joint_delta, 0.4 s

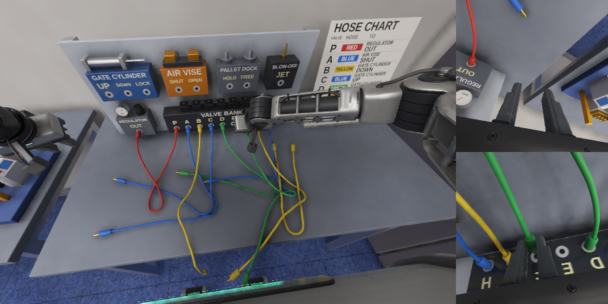R joints 79 32 -105 91 45 -58 78, 559 -136 63, 54 0 -84, 0 100 0, 13. L joints 110 79 -121 120 60 -65 69, 449 380 178, 47 17 -87, -34 94 0, 30. Torso joints 468. Base. Head -7 52. Camera 115 -9 514, 61 -8 -79, -12 -99 0

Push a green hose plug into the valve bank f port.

R501499501495503502496487 B500500500 E500499
